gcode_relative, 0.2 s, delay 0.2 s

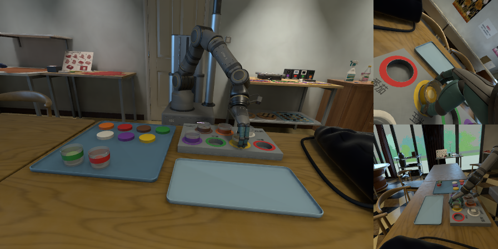R 517 248 39, 0 -1 -100, 100 -3 0, 48, tips 13 7 105, 20 67 106, 6 68 105. Base. Camera 1076 102 299, -93 -6 -36, -9 100 4

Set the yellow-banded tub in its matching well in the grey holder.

G91 G1 X0.9 Y-1.5 Z26.4 A0.2 B0.1 C-0.4 S62.0
M100 (thumb) 0.0 -6.5 0.0
M100 (index) 0.0 8.1 0.0
M100 (middle) 0.0 8.1 0.0
